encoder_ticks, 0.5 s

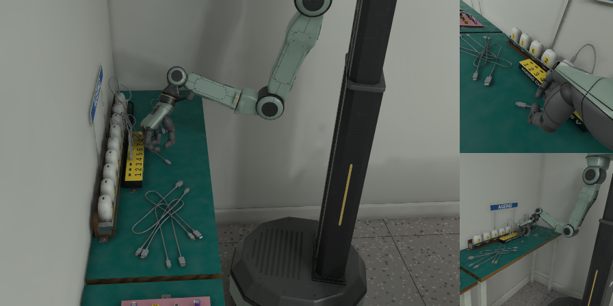R joints -3 9 99 37 -89 -28, 537 178 36, -25 25 -94, 72 69 -1, 5, tips 22 39 129, 24 73 131, 8 53 90, -14 48 80. Torso joints 655. Base. Camera 91 1732 1114, 11 -82 -56, -99 -16 4
2013,2153,3176,2466,1035,1734,5,22,39,129,24,73,131,8,53,90,-14,48,80,655,0,0,2048

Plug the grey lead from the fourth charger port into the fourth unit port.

2017,2171,3134,2495,1015,1670,5,22,39,129,24,74,131,8,53,90,-14,48,79,655,0,0,2048
